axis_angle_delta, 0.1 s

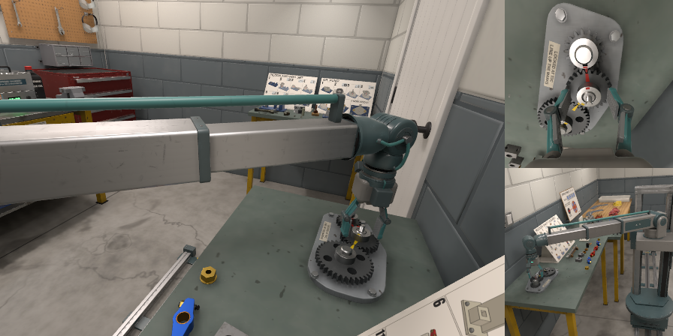R 620 -727 51, 0 0 -100, 30 -95 0, 62. Base. Camera 71 -628 399, 88 27 -39, 32 -94 7

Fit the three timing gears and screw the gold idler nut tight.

position: 0.0 0.0 0.9; rotation: 0.00 0.00 1.00 0.5; gripper: 4.8
base: 0.0 0.0 0.0
